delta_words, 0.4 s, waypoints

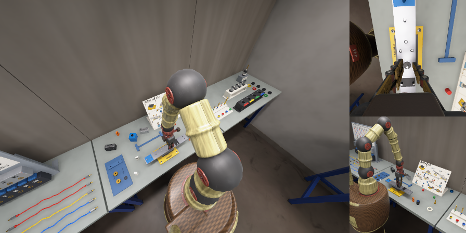R -42 866 402, 0 100 0, -55 0 83, 32. Base. Camera 1820, 0 78 62, 100 0 0

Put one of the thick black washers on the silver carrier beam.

R up 4 near 2 tipaway 0 open 1 B500500500
